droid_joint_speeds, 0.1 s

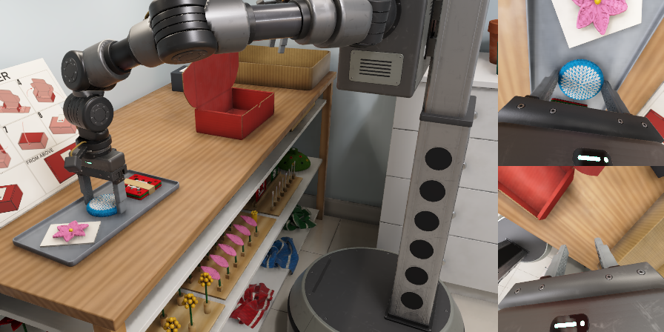R joints 122 34 -113 131 -71 5 -52, 457 -227 963, 21 0 -98, 81 -56 17, 50. L joints 97 58 -125 68 -64 14 13, 510 594 779, -1 0 -100, 100 2 -1, 78. Torso joints 659. Base. Camera -151 1227 1283, 40 -81 -44, -90 -44 -1

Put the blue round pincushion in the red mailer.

[0.00, 0.01, 0.00, 0.01, 0.00, 0.00, 0.00, 0.54, 0.25, 0.07, 0.06, 0.20, -0.26, -0.06, 0.05, 0.38, -0.001, 0.000, 0.000, 0.00]
